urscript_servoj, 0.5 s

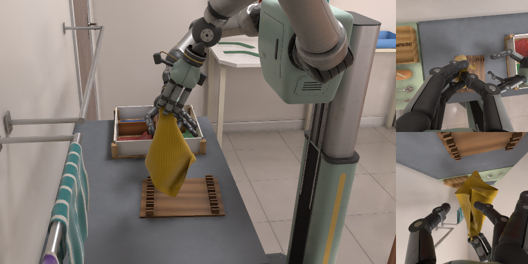R joints 62 56 -86 123 -20 -3 -26, 466 6 216, 23 85 -46, -97 26 -1, 46, tips 0 -32 145, 23 103 129, 0 31 146, -23 103 129. L joints 143 34 -124 139 -58 2 -90, 460 135 348, 42 -7 -90, -18 -98 0, 0, tips 0 6 143, 23 3 145, 0 -11 149, -23 2 145. Torso joints 799. Base. Camera 552 1204 800, -15 -89 -44, -99 15 3
servoj([1.0768, 0.9806, -1.5091, 2.1487, -0.3557, -0.0468, -0.4594]) # right
rq_move(163) # right
set_thumb([0.000, -0.032, 0.145]) # right
set_index([0.023, 0.103, 0.129]) # right
set_middle([0.000, 0.031, 0.146]) # right
set_ring([-0.023, 0.103, 0.129]) # right
servoj([2.4971, 0.5979, -2.1569, 2.4232, -1.0101, 0.0379, -1.5792]) # left
rq_move(255) # left
set_thumb([0.000, 0.006, 0.143]) # left
set_index([0.023, 0.003, 0.145]) # left
set_middle([0.000, -0.011, 0.149]) # left
set_ring([-0.023, 0.002, 0.145]) # left
set_torso([0.799])
set_base([0.000, 0.000, 0.0000])

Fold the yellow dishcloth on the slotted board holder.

servoj([1.0777, 0.9773, -1.5085, 2.1471, -0.3569, -0.0483, -0.4580]) # right
set_thumb([0.000, -0.033, 0.145]) # right
set_ring([-0.023, 0.102, 0.129]) # right
servoj([2.4989, 0.6028, -2.1581, 2.4252, -1.0114, 0.0386, -1.5820]) # left
set_thumb([0.000, 0.001, 0.141]) # left
set_middle([0.000, -0.001, 0.145]) # left
set_ring([-0.023, 0.003, 0.145]) # left
set_base([0.000, 0.000, -0.0002])
